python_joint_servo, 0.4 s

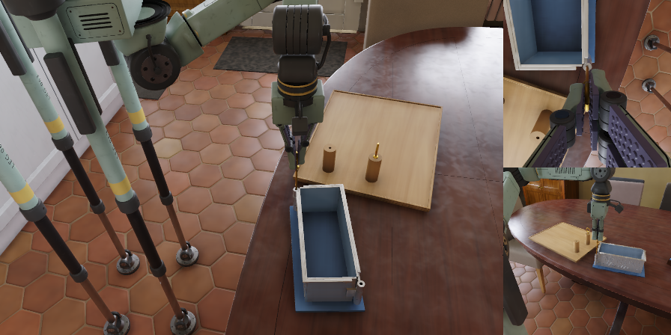R joints -20 110 76 118 65 93 -6, 512 -277 928, 0 1 -100, -100 10 0, 3. Torso joints 592. Base. Camera 428 -818 1431, 0 72 -69, 100 -7 -7
arm.servo_j([-0.341, 1.926, 1.318, 2.059, 1.139, 1.621, -0.104])
arm.gripper.move(0.003)
torso.move(0.592)
base.move(0.000, 0.000, 0.000)

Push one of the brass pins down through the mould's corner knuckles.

arm.servo_j([-0.341, 1.919, 1.329, 2.069, 1.150, 1.611, -0.108])
arm.gripper.move(0.000)
